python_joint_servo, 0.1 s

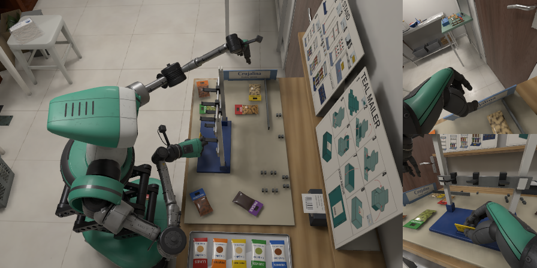R joints 90 27 -84 137 13 -79 119, 432 129 859, 21 67 -71, 97 -3 26, 0, tips 15 41 124, 23 54 125, 6 54 125, -10 43 56, -22 42 51. L joints 90 49 -31 73 17 -109 83, 651 525 957, 30 1 -95, 0 -100 -1, 15, tips 15 -25 124, 15 -68 125, 6 -43 75, -10 -41 66, -21 -39 60. Torso joints 103. Base. Camera 570 -688 2079, -9 57 -82, 100 5 -7
right.servo_j([1.569, 0.472, -1.473, 2.383, 0.230, -1.374, 2.084])
right.gripper.move(0.000)
right.move_thumb(0.015, 0.041, 0.124)
right.move_index(0.023, 0.054, 0.125)
right.move_middle(0.006, 0.054, 0.125)
right.move_ring(-0.010, 0.043, 0.056)
right.move_little(-0.022, 0.042, 0.051)
left.servo_j([1.572, 0.847, -0.537, 1.277, 0.304, -1.900, 1.444])
left.gripper.move(0.015)
left.move_thumb(0.015, -0.025, 0.124)
left.move_index(0.015, -0.068, 0.125)
left.move_middle(0.006, -0.043, 0.075)
left.move_ring(-0.010, -0.041, 0.066)
left.move_little(-0.021, -0.039, 0.060)
torso.move(0.103)
base.move(0.000, 0.000, 0.000)

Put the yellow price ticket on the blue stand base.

right.servo_j([1.562, 0.470, -1.451, 2.372, 0.276, -1.367, 2.084])
right.move_thumb(0.016, 0.056, 0.118)
right.move_index(0.022, 0.046, 0.122)
right.move_middle(0.006, 0.046, 0.122)
right.move_ring(-0.011, 0.043, 0.055)
right.move_little(-0.021, 0.041, 0.051)
left.servo_j([1.573, 0.847, -0.537, 1.277, 0.304, -1.899, 1.443])
left.move_middle(0.006, -0.043, 0.074)
left.move_little(-0.022, -0.039, 0.060)
